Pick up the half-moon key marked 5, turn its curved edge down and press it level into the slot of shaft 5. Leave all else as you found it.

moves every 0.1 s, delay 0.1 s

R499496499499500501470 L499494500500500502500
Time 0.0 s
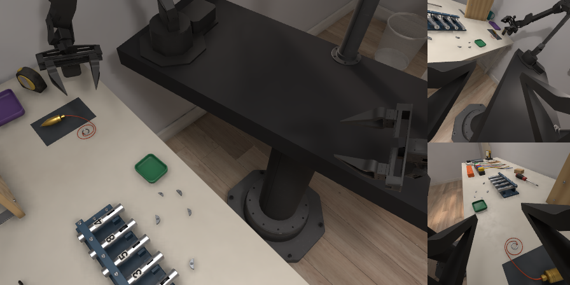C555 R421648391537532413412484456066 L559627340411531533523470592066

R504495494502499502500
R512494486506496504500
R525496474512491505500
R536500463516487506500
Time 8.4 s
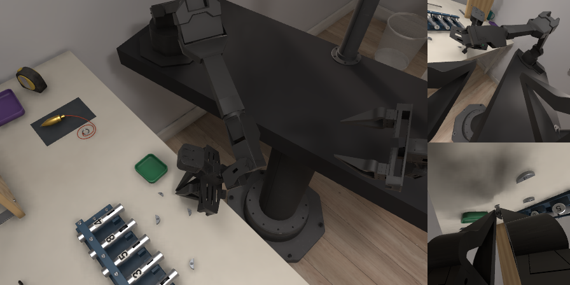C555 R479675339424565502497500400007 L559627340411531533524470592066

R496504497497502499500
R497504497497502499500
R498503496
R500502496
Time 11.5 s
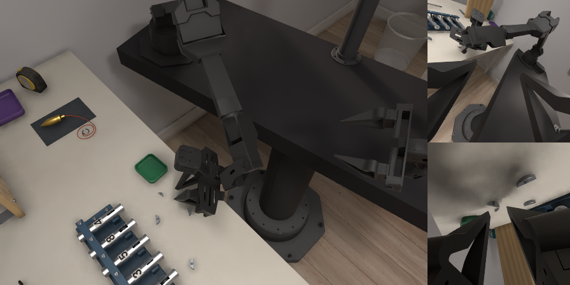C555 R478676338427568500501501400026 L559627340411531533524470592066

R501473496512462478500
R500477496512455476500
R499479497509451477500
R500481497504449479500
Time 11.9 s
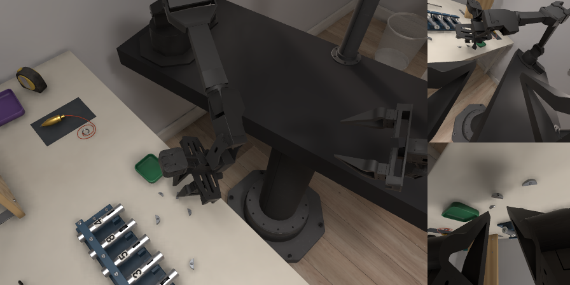C555 R478673338449585485549514414026 L559627340411531533524470592066

R501481497499448482500
R502481497493449486500
R502482497488452491500
R502483497484456495500
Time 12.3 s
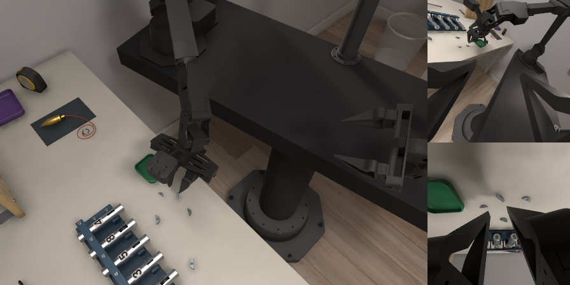C555 R478672339483591462594503465026 L559627340411531533524470592066

R502484497484464497500
R501486497485475499500
R500492497490486499500
R500501498495494500500
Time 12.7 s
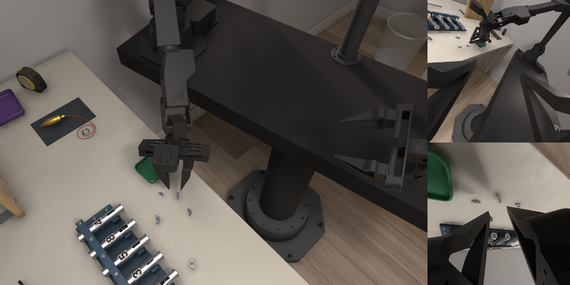C555 R478673339497586449600500494026 L559627340411531533524470592066

R500503499
hold
R500502499
hold
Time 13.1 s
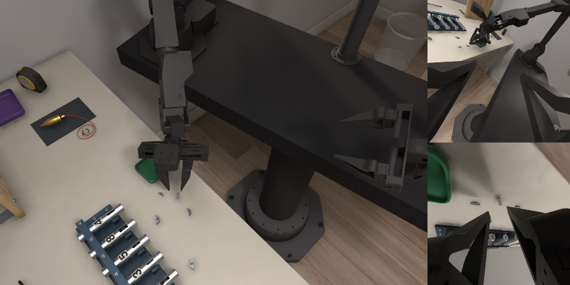C555 R478674339497586448600500494026 L559627340411531533524470592066

hold
hold
R500497498499500500490
R501497494501500499500
R503497490502500499500
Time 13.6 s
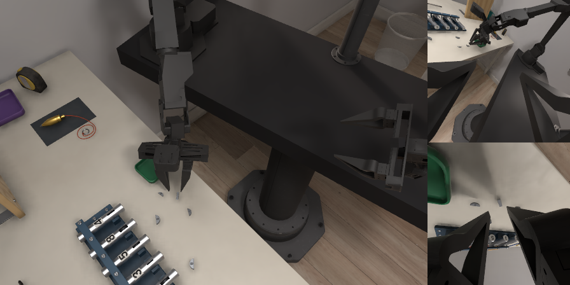C555 R478675339497586449600500495016 L559627340411531533524470592066

R503497487503501499500
R503498487502501499500
R503499489501501499500
R503500492
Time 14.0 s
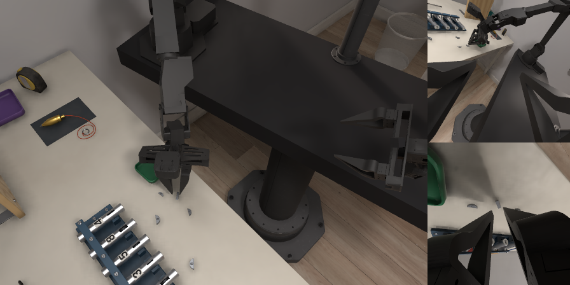C555 R479677337497588454600500494016 L559627340411531533524470592066

R502501494499500499500
R501502497499500500500
R500500497
R500498497
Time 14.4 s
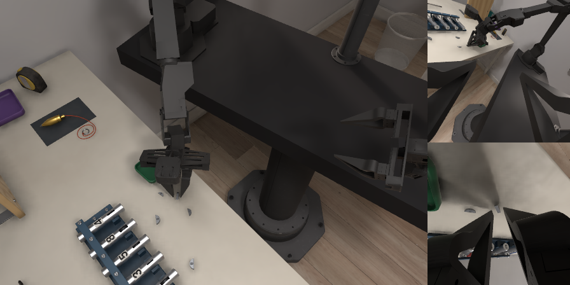C555 R479679337497589454600500494016 L559627340411531533524470592066

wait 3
R500497498
hold
R500498498
hold
hold
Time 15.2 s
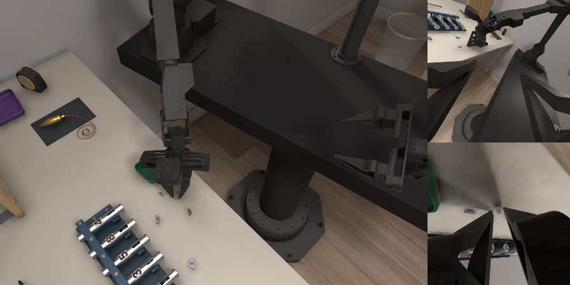C555 R479680337497589454600500494016 L559627340411531533524470592066

hold
R499497498499500500484
hold
hold
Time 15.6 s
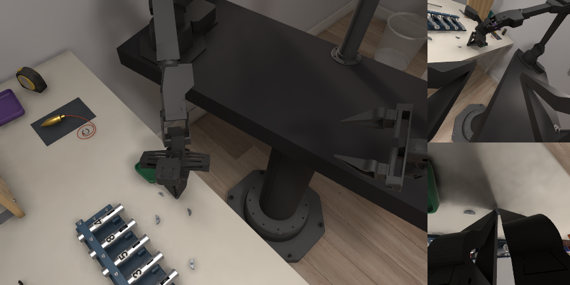C555 R479680337497589454600500494004 L559627340411531533524470592066

R499496498
R499493498
R498478494495500499500
R496461490492501499500
R491444481490506498500
R487435471490512498500
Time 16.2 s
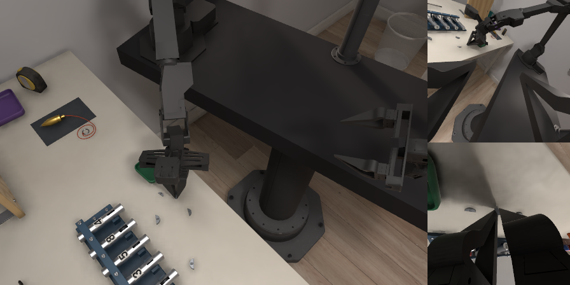C555 R478676336497588452600499493004 L559627340411531533524470592066

R480447460495523500500
R475463454500533502500
R471477451501541504500
R470485452501543506500
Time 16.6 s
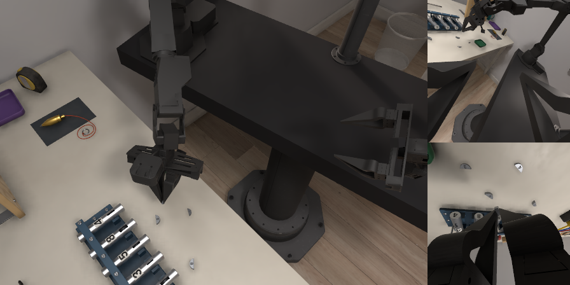C555 R471665324481588455591499459004 L559627340411531533524470592066

R471485452497538506500
R472487455495531506500
R477491462495520504500
R482495471
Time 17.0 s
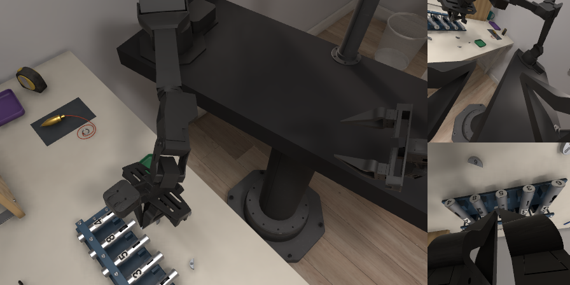C555 R463664310461585465570503428004 L559627340411531533524470592066

R488496481
R493496488
R497494493
R499493496
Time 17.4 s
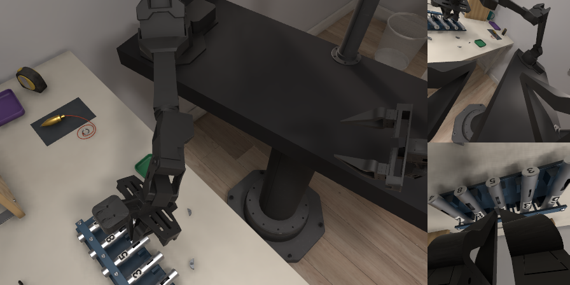C555 R460667306459585467567503426004 L559627340411531533524470592066

hold
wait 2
R499493497498500501500
R500495497
R500497497497499502500
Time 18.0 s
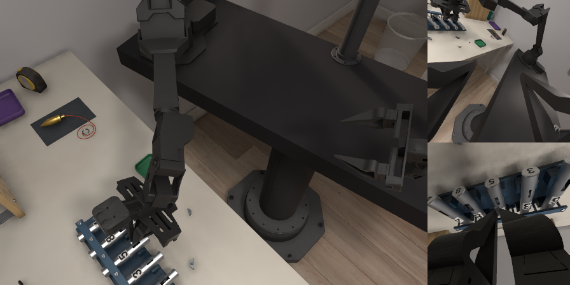C555 R460667306459585466567503426004 L559627340411531533524470592066

R501498497
R501498497
R501495496497499501500
R501494497
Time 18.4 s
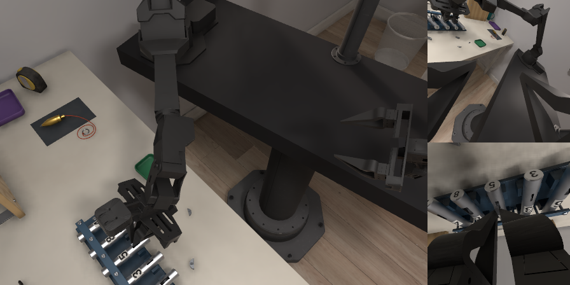C555 R460669306458584465567503426004 L559627340411531533524470592066

R500495497
hold
R500493497
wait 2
R500495498
R500497499
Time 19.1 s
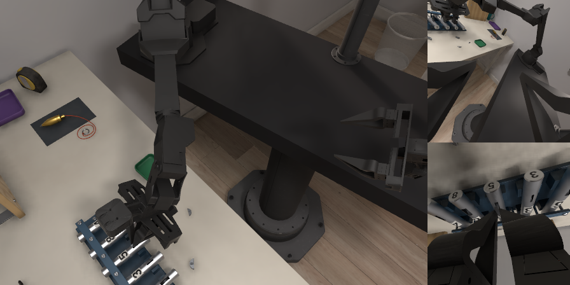C555 R460669306458583464568503426004 L559627340411531533524470592066

R501499499499500500500
R500500500
R500500500500500500500
hold
R500501500
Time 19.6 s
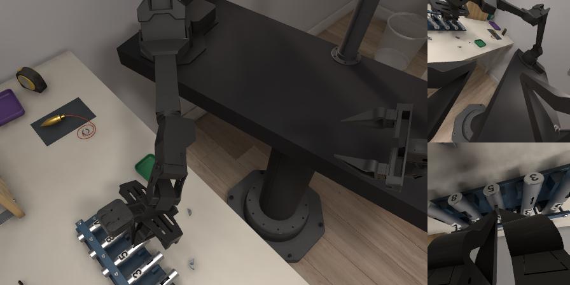C555 R460670306458583464568502426004 L559627340411531533524470592066

R501501500
hold
R502500499
hold
hold
R502501500
R502502500
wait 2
R501496499499500500500
R499490497498500500500
R499489497
R499488497498500500512
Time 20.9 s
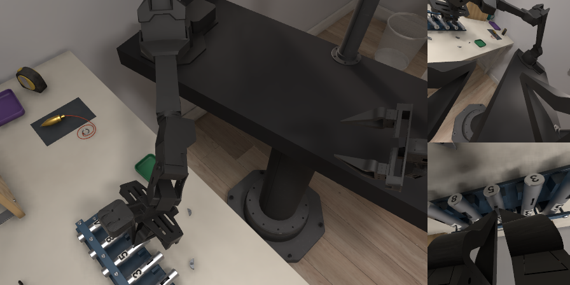C555 R460670306458583464568503426004 L559627340411531533524470592066

hold
R499487497
R499480496496500500500
R499471496495500500500
R499464496494501499500
R499458496492503496500
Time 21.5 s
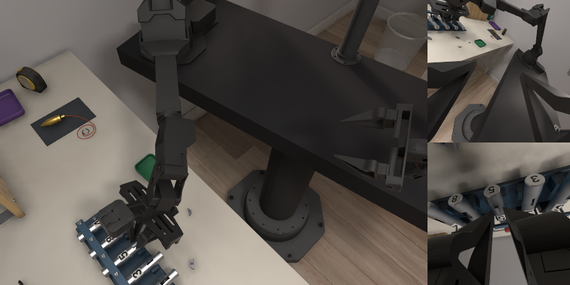C555 R460671306458583465568503426016 L559627340411531533524470592066

R499454495489511488500
R499456495486519479500
R498461495485528470500
R498463494484534464500
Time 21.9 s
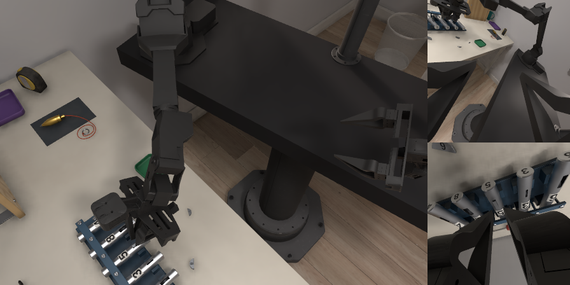C555 R461667306465587465557490418016 L559627340411531533524470592066

R498465494485538460500
R499468494487540459500
R501474495491540458500
R502479495494540458496
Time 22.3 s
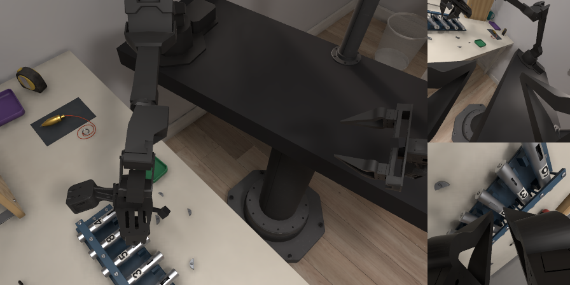C555 R460666307489593466506467406016 L559627340411531533524470592066

R502482496497540458500
R502485496500539459500
R502487497502536461500
R502490497503531465500
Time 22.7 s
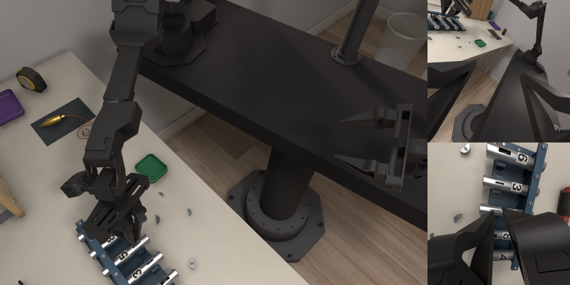C555 R461665307516592465449477417012 L559627340411531533524470592066

R502493497502522474500
R502497498501514484500
R502498498500507492500
R502497497
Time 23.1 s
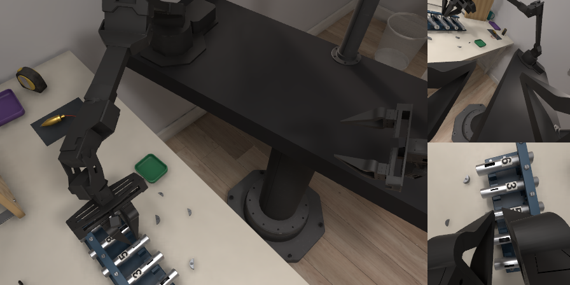C555 R461665306532587462426498433012 L559627340411531533524470592066

hold
hold
R500493497
R500493497
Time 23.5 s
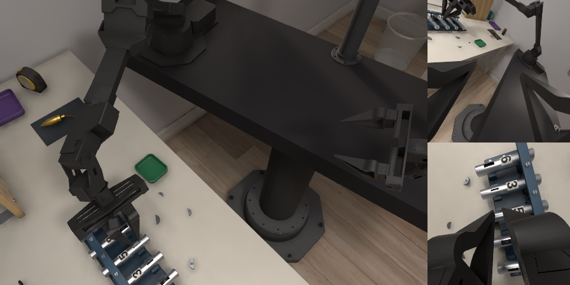C555 R461666306533587463426499433012 L559627340411531533524470592066

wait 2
R499487496497500500500
R499485496496500500500
R499492497
R499500498498500500500
R499501499
R499499498
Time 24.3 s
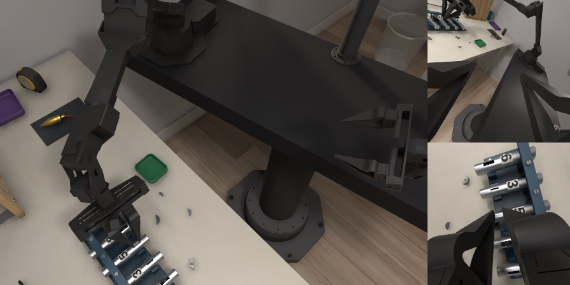C555 R461667306533586462426499433012 L559627340411531533524470592066

R499500498
hold
hold
hold
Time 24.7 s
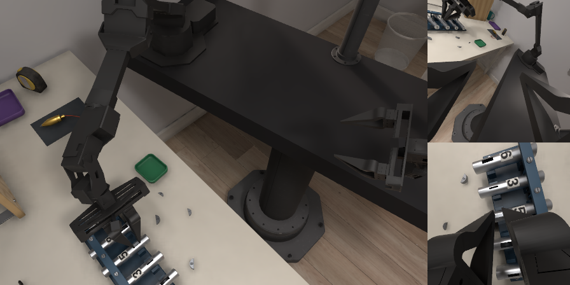C555 R461669306533587462426499433012 L559627340411531533524470592066

hold
R499497499499500500500
R499500500500500500500
R499502501
R499503501500500500500
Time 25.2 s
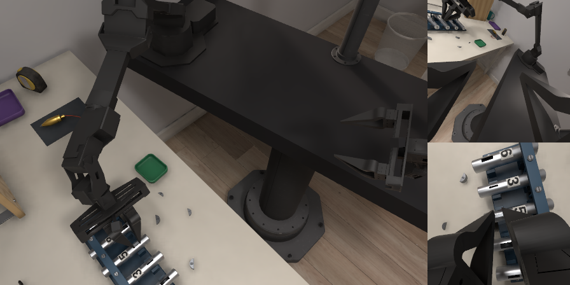C555 R461670307533587463426499433012 L559627340411531533524470592066

R499505501501500500500
R499511503502500500500
R499518506504500501500
R499525508506499501500
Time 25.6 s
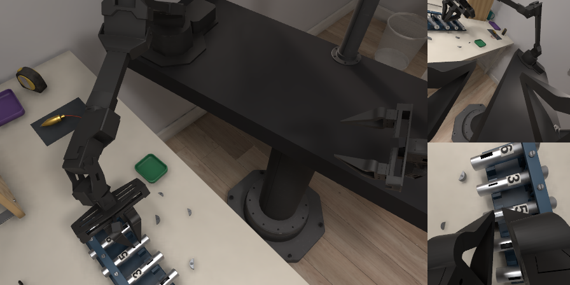C555 R461671307533587463426499433012 L559627340411531533524470592066

R499532511508499501500
R499538514509498501500
R499543516510498501500
R499546518511498502500
R499547518
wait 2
R500533513508498501500
R500519508504499501500
R501508504502499501500
R501496501499499501500
R501485499497500500500
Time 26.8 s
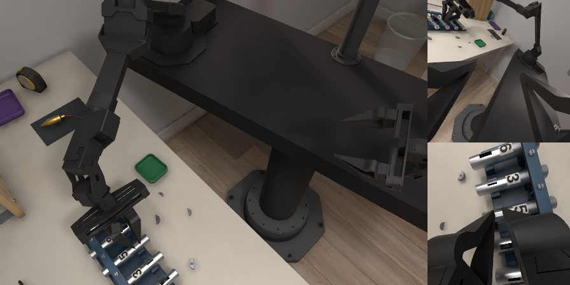C555 R461671307533587463426500433011 L559627340411531533524470592066

R500473499496500500534
R500462503496500500500
R501452508
R501439518496501500500
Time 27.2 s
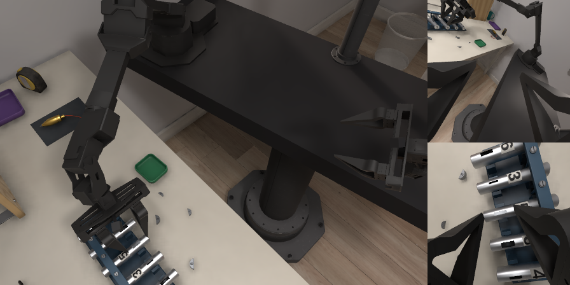C555 R461669308534587464426501433045 L559627340411531533524470592066

R501436528
R500441532497502500500
R500449529497502500500
R499459522497501500500
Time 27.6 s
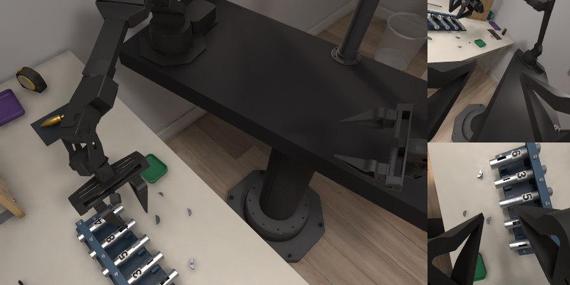C555 R462656318533587464425501434045 L559627340411531533524470592066

R499467514
R499473507
hold
hold
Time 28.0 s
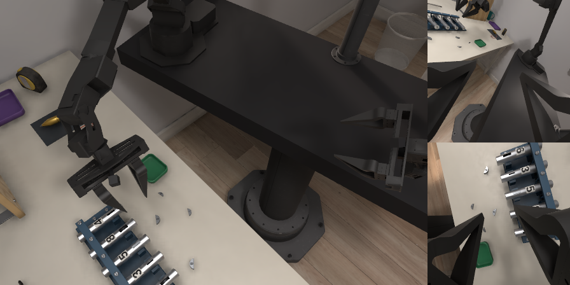C555 R462654322533587465425502434045 L559627340411531533524470592066

hold
hold
hold
hold
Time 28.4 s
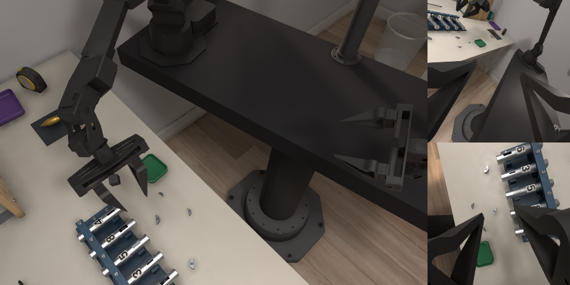C555 R462654322533587465425502434045 L559627340411531533524470592066

hold
hold
hold
hold
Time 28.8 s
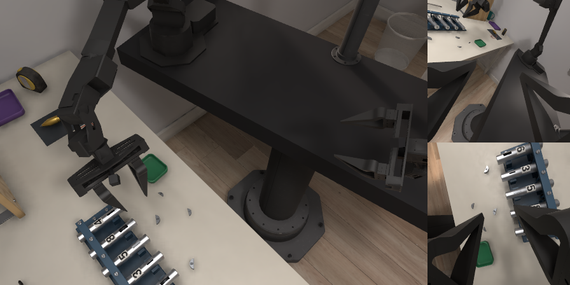C555 R462654322533587465425502434045 L559627340411531533524470592066

done
